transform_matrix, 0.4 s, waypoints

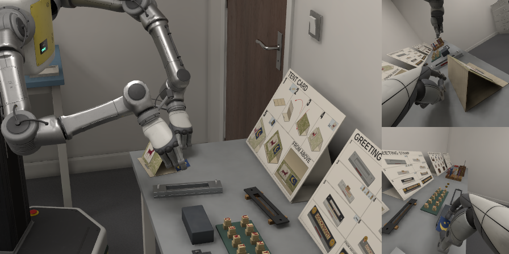R 667 -547 146, 41 15 -90, 33 -94 -1, 17, tips 16 28 122, 17 76 124, 7 47 75, -11 44 67. L 619 -229 11, 2 -22 -98, -41 89 -21, 0, tips 27 -85 103, 31 -119 131, 5 -44 70, -11 -41 63. Base. Camera 832 -2086 969, -8 91 -42, 100 9 -1
right matrix: 0.850 0.333 0.409 0.667 0.297 -0.943 0.151 -0.547 0.436 -0.007 -0.900 0.146; gripper: 0.017; thumb: 0.016 0.028 0.122; index: 0.017 0.076 0.124; middle: 0.007 0.047 0.075; ring: -0.011 0.044 0.067
left matrix: -0.912 -0.410 0.023 0.619 -0.405 0.888 -0.219 -0.229 0.070 -0.209 -0.975 0.011; gripper: 0.000; thumb: 0.027 -0.085 0.103; index: 0.031 -0.119 0.131; middle: 0.005 -0.044 0.070; ring: -0.011 -0.041 0.063
base: 0.000 0.000 0.000

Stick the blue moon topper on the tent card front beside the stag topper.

right matrix: 0.942 0.302 0.145 0.715 0.302 -0.953 0.020 -0.650 0.144 0.025 -0.989 0.115; gripper: 0.002; thumb: 0.018 0.033 0.121; index: 0.018 0.070 0.123; ring: -0.011 0.044 0.066
left matrix: -0.912 -0.410 0.022 0.619 -0.405 0.888 -0.220 -0.229 0.071 -0.209 -0.975 0.011; thumb: 0.027 -0.085 0.102; index: 0.032 -0.118 0.132; middle: 0.006 -0.043 0.070
